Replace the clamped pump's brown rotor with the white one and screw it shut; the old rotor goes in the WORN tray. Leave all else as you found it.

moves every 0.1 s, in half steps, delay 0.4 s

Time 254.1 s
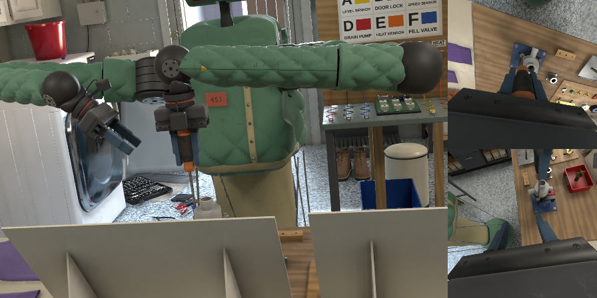C516 R437588591570571490487500401055e307545684 L469595569500600500600500497029e594553567

L504496501500384500500e496484501
L501498503500388500500
L501496503500388500500e496484501
L503496503500384500500
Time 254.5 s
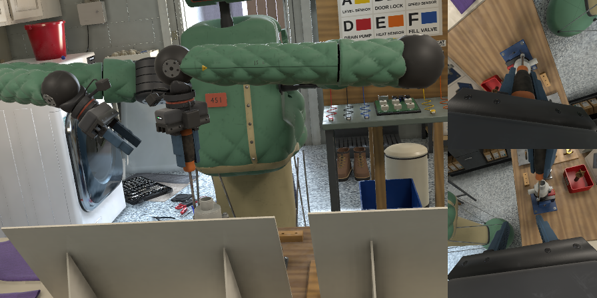C516 R437588591570571490487500401055e307545684 L469595569500600500572501570029e595550568

L503496503499386502500e499484502
L503498503499386502500
L504496501499386502500e495480503
L503496503502384501500
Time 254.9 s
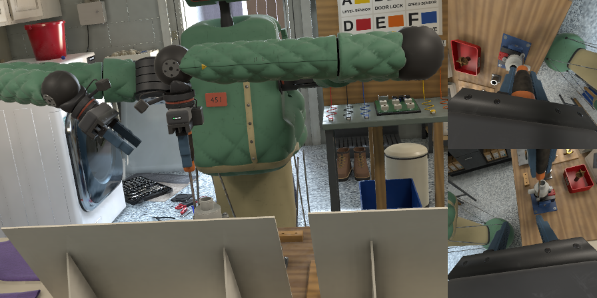C516 R437588591570571490487500401055e307545684 L469595569500600500498500600029e595546568

L501496503502384501500e493482502
L501498503500388500500
L502496501500384500500e492476504
L503496503500384500500
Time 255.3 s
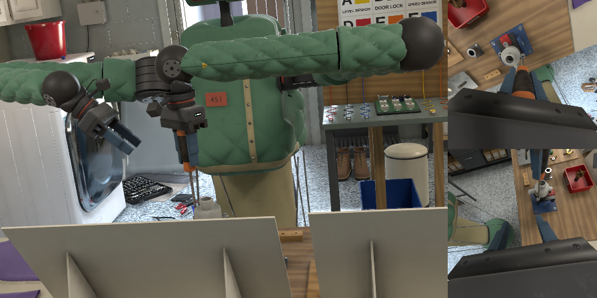C516 R437588591570571490487500401055e307545684 L469595569500600499427500568029e596541569

L503496503500382500500
L501498503500380500500e491476503
L501496503499386502500
L502498501498454499500
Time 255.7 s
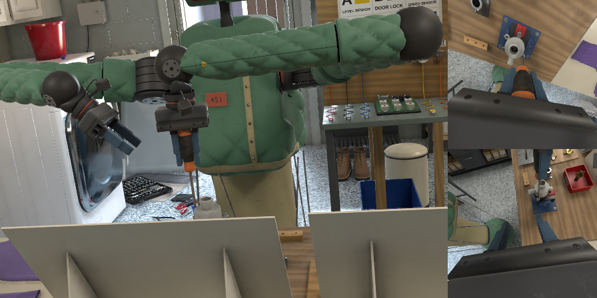C516 R437588591570571490487500401055e307545684 L469595570500600500400500493029e596536570

L503504503498546499500
L503504503500604500500e497536489
L504504501500618500500
L504502501500620500500
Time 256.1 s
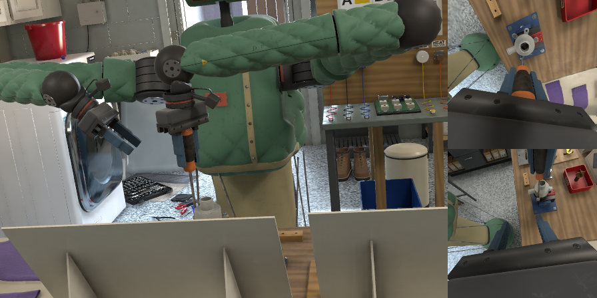C516 R437588591570571490487500401055e307545684 L469595570500600500438500422029e595530572

L504500501498618499500e495536490
L504500501498616499500
L502500501498614499500e494528492
L502500501499614497500
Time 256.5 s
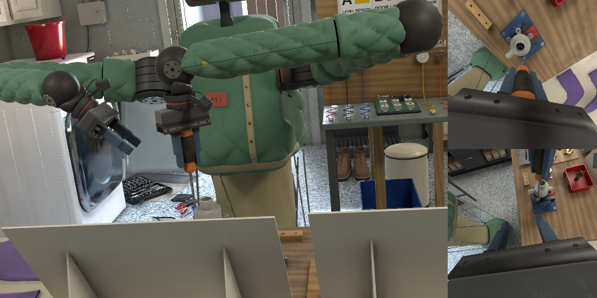C516 R437588591570571490487500401055e307545683 L469595570499600500407499463029e596534571

L502500501499616497500e488524492
L504500501500614500500
L504500501500614500500
L504500501498616499500e492528493
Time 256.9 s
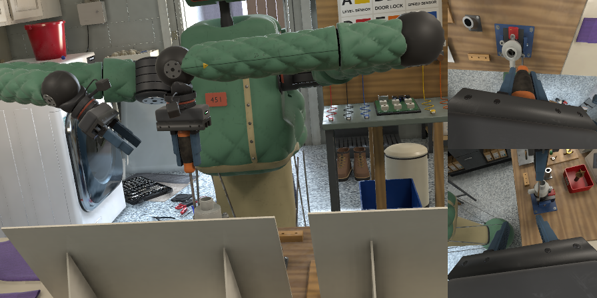C516 R437588591570571490487500401055e307545684 L469595570499600500410499543029e596540569

L502500501498616499500
L502500501498614499500e489520494
L502500501498612499500
L502500501498614499500
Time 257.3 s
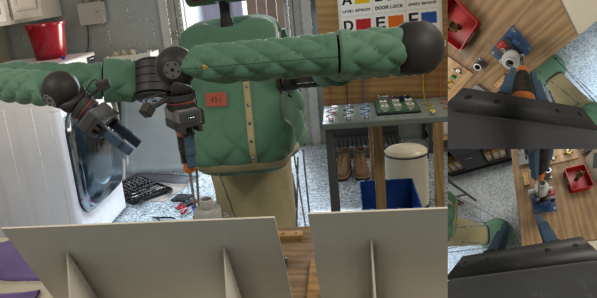C516 R437588591570571490487500401055e307545684 L469595570499600500469500595029e596545569

L502500501498616499500e494526494
L502500501498614499500
L504500501498614499500
L504500501498614499500e493524496
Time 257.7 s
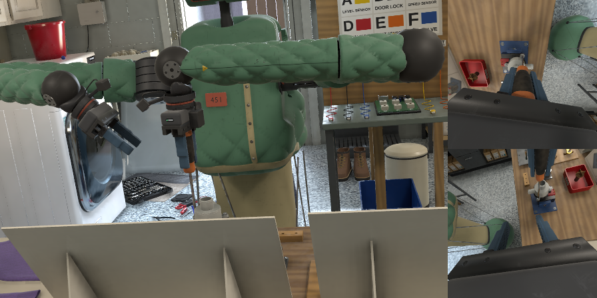C516 R437588591570571490487500401055e307545684 L469595569500600500547500588029e595548568

L504500501498614499500
L501500503498614499500e493518496
L501500503498614499500
L501498503498616499500
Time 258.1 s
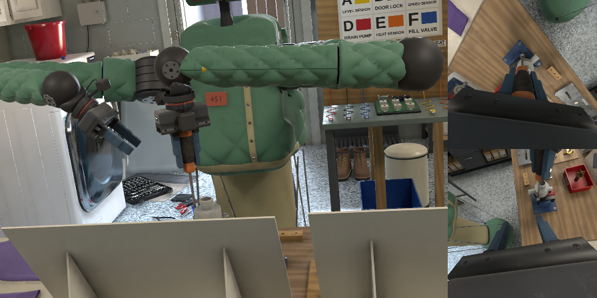C516 R437588591570571490487500401055e307545683 L469595569500600500596500527029e595553567

L504494501500612500500e492514498
L504492501500560500500
L504492501500472500500
L503494503498408499500
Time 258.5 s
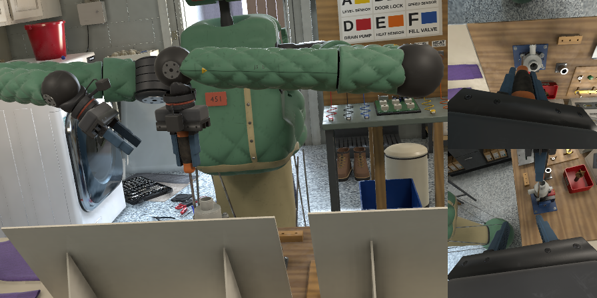C516 R437588591570571490487500401055e307545683 L469595570500600500585500448029e594556567

L501496503500388500500e496492499
L501496503500384500500
L502496501500388500500e494486500
L504498501500388500500
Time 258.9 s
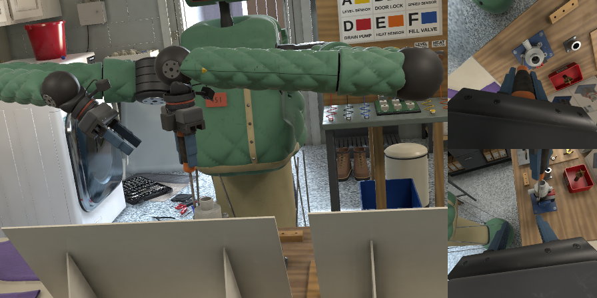C516 R437588591570571490487500401055e307545684 L469595569500600500562500421029e594557567

L504496501500386500500e497484501
L501496503500384500500
L501496503500384500500
L504496501500386500500e496486501
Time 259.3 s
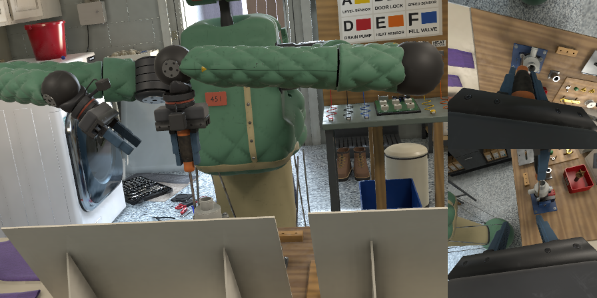C516 R437588591570571490487500401055e307545684 L469595569500600500599500489029e594554567

L504496501500388500500
L503496503499384502500
L503498503499386502500e499486502
L504496501500384500500
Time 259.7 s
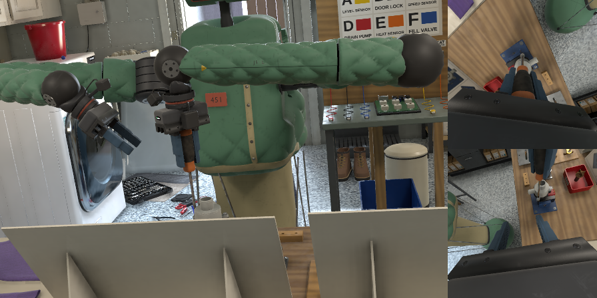C516 R437588591570571490487500401055e307545684 L469595569500600500576500565029e595550567

L501496503500386500500
L501498503500386500500e491480501
L503496503500388500500
L504494501500386500500
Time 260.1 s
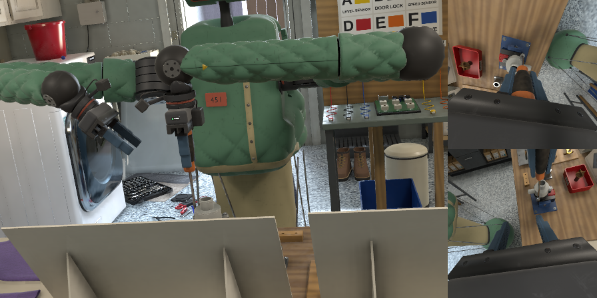C516 R437588591570571490487500401055e307545684 L469595569500600500506500600029e596546568

L503496503499384502500e495484503
L501496503499382502500
L501496503500384500500e493478502
L501498503500382500500
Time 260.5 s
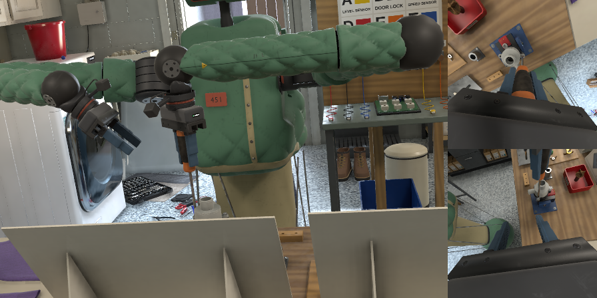C516 R437588591570571490487500401055e307545684 L469595569500600500433500574029e595541569

L501496503499380502500e492476504
L503498503499380502500
L504494501500380500500e492474506
L503500503500404500500
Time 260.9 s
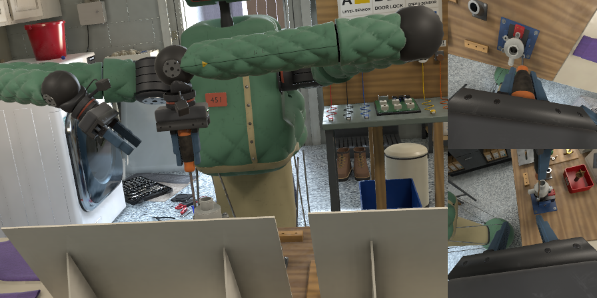C516 R437588591570571490487500401055e307545684 L469595570500600500400500500029e595536570

L501504503500452500500
hold
L504502501
hold
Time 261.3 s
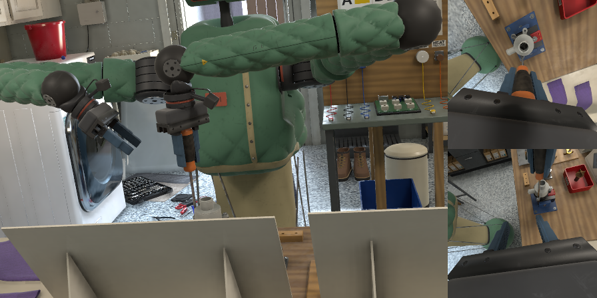C516 R437588591570571490487500401055e307545684 L469595570500600500434500425029e595530572

hold
L504502501498548499500
L504502501498596499500e495528490
L504502501500622500500
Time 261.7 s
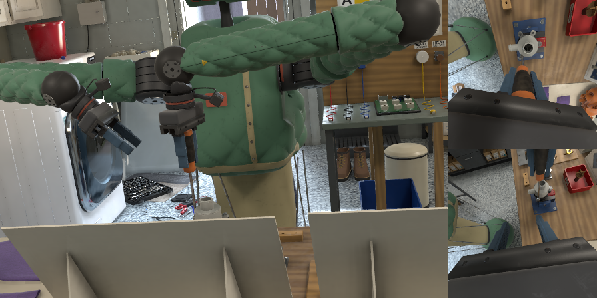C516 R437588591570571490487500401055e307545684 L469595570500600500452500412029e595528572

L504502501500620500500
L504500501498618499500e493536489
L504500501498618499500
L502500501498616499500e490530491
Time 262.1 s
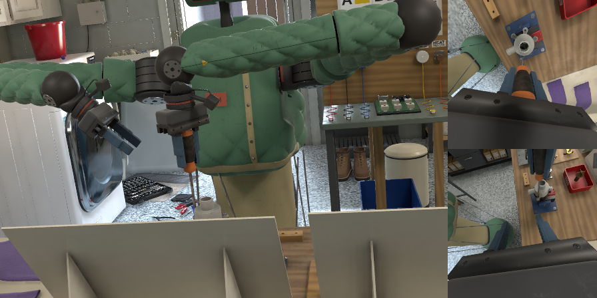C516 R437588591570571490487500401055e307545684 L469595570499600500420499440029e595531572

L502500501498616499500
L503500499498618499500e492530491
L504500499498616499500
L504500499498618499500
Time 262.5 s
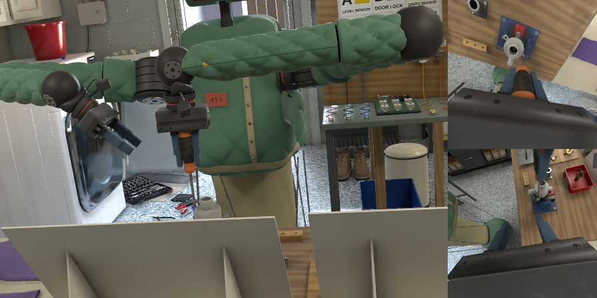C516 R437588591570571490487500401055e307545684 L469596570499600500401499517029e596537570

L502500501498614499500e492526493
L502500501498616499500
L502500501498614499500
L502500501498614499500e492526493
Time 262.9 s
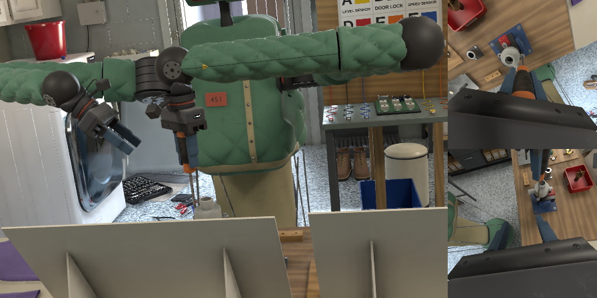C516 R437588591570571490487500401055e307545684 L469596570499600500445499583029e596542569

L502500501498616499500
L502500501498618499500e495522494
L502500501497614501500
L502500501498614499500e491520495
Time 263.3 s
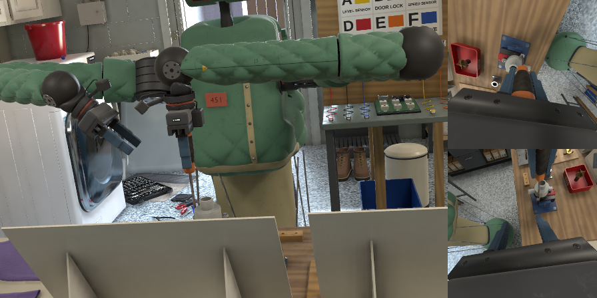C516 R437588591570571490487500401055e307545684 L469596569500600500522500598029e595547568

L502500501498618499500
L502500501498616499500
L504500501499614502500e497524497
L504500501499616502500
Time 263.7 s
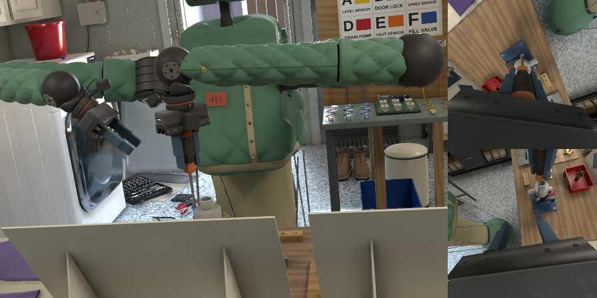C516 R437588591570571490487500401055e307545684 L469596569500600500586500551029e595550567

L503500503497614501500
L501496503498614499500e493518496
L501492503498610499500
L502492501500542500500
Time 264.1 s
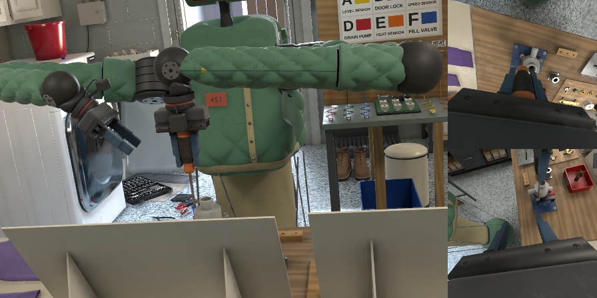C516 R437588591570571490487500401055e307545684 L469596569500600500596500473029e594554567

L504494501498456499500e496496499
L504496501500400500500
L503496503500388500500e494486500
L501496503499386502500
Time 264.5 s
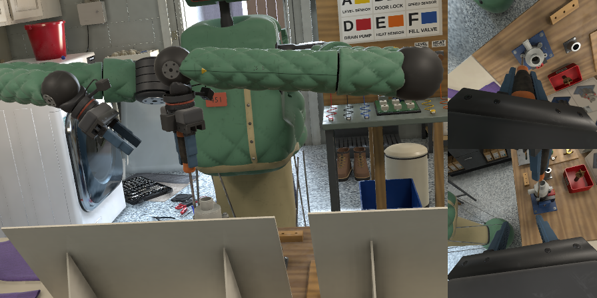C516 R437588591570571490487500401055e307545684 L469595570500600500552500415029e594557567

L502496501500384500500e494486500
L502496501500388500500
L502496501500384500500e494486500
L504496501500386500500
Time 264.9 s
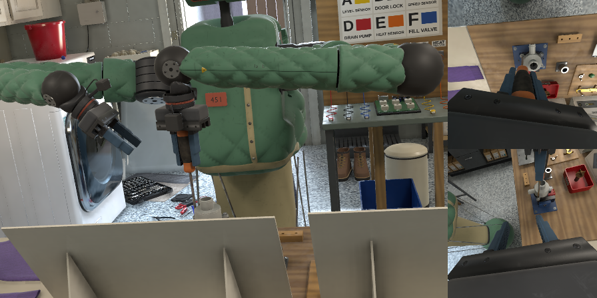C516 R437588591570571490487500401055e307545684 L469595570500600500593500464029e594555567

L504496501500384500500e497482501
L503496503500384500500
L503496503499386502500
L503498503499388502500e497488501
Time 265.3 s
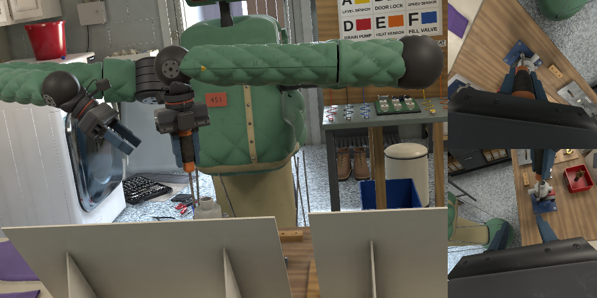C516 R437588591570571490487500401055e307545684 L469595569500600500591500542029e595551567

L504498501500384500500
L503496503500384500500e493478502
L501496503500386500500
L502496501500388500500
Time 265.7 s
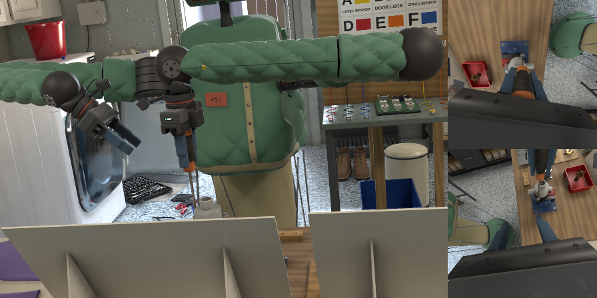C516 R437588591570571490487500401055e307545684 L469595569500600500533501595029e595547568

L503498503499388502500e497488501
L503498503499386502500
L503496503500384500500e497476503
L501496503500382500500
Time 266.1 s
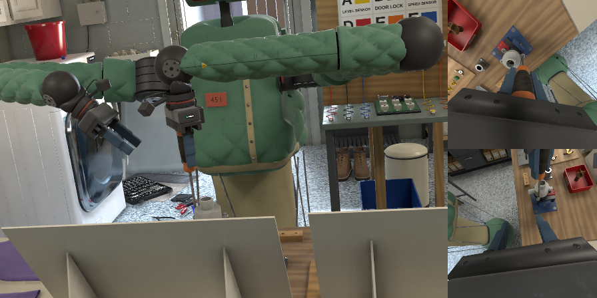C516 R437588591570571490487500401055e307545684 L469595569500600500453501588029e595542569

L501496503500382500500e492474504
L501496503499382502500
L503496503499380502500
L503496503499378502500e492478504
